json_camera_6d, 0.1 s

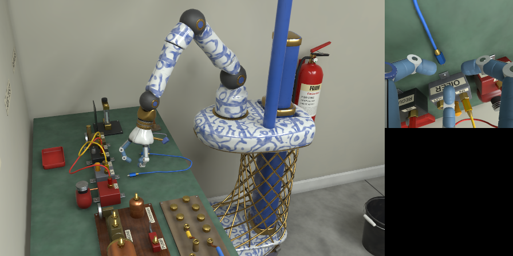R -214 136 1540, -23 94 26, -44 14 -89, 38, tips 0 -27 133, 23 13 133, -23 14 133. Base. Camera 1750, 2 -88 -48
{"arm": {"position": [-0.214, 0.136, 1.540], "rotation": [0.869, 0.321, -0.376, -0.437, 0.141, -0.888], "gripper": 0.038, "thumb": [0.000, -0.027, 0.133], "index": [0.023, 0.013, 0.133], "middle": [-0.023, 0.014, 0.133]}, "base": [0.000, 0.000, 0.000]}

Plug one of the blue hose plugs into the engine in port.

{"arm": {"position": [-0.215, 0.139, 1.543], "rotation": [0.933, 0.260, -0.248, -0.310, 0.234, -0.922], "gripper": 0.038, "thumb": [0.000, -0.027, 0.133], "index": [0.023, 0.013, 0.133], "middle": [-0.023, 0.014, 0.133]}, "base": [0.000, 0.000, 0.000]}
